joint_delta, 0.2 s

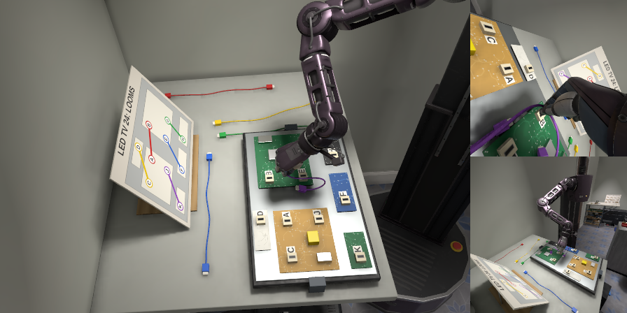R joints 33 62 -73 101 16 -73 89, 413 -368 127, -14 -20 -97, 82 -57 0, 0, tips 15 36 106, 14 44 106, 5 37 59, -8 34 53, -18 33 48. Torso joints 880. Base. Camera 1019 -71 1040, -50 -38 -78, -55 83 -6

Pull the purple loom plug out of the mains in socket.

R510441499415497486487500t498508498i501495498m500500500r500500500l500500501 B500500500
